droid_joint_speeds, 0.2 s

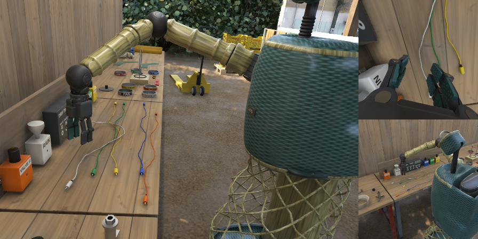R joints 111 26 54 87 -68 -64 0, 844 -100 104, 3 2 -100, -77 64 0, 56. Torso joints 600. Base. Camera 705 879 575, -23 -90 -37, -97 21 9

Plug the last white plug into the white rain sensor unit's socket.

[-0.20, -0.31, 0.27, -0.22, -0.04, -0.14, -0.86, 0.50, -0.005, 0.000, 0.000, 0.00]
